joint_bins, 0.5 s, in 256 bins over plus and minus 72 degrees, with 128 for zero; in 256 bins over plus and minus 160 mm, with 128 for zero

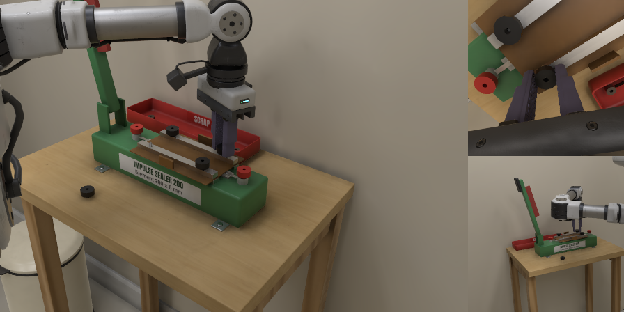R joints -52 94 86 106 85 93 156, 727 -14 97, 0 0 -100, 51 86 0, 22. Torso joints 589. Base. Camera 76 -327 487, 79 36 -49, 43 -90 5

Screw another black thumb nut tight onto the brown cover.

127 128 128 128 128 128 129 88 128 128 128 128
